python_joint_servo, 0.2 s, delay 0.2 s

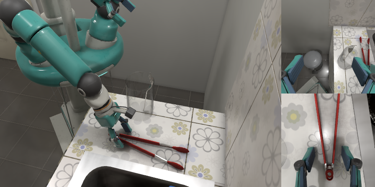R joints -13 53 84 -19 27 -13, 633 -27 24, 32 25 -91, 62 -79 0, 56. L joints -51 11 113 -62 86 -69, 412 128 330, 54 53 -65, 70 -71 0, 96. Torso joints 491. Camera 1067 -202 694, -62 35 -70, 50 87 -1
right.servo_j([-0.225, 0.931, 1.458, -0.325, 0.472, -0.228])
right.gripper.move(0.056)
left.servo_j([-0.883, 0.198, 1.972, -1.075, 1.509, -1.203])
left.gripper.move(0.096)
torso.move(0.491)

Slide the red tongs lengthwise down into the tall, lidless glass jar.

right.servo_j([-0.225, 0.930, 1.459, -0.324, 0.472, -0.228])
right.gripper.move(0.009)
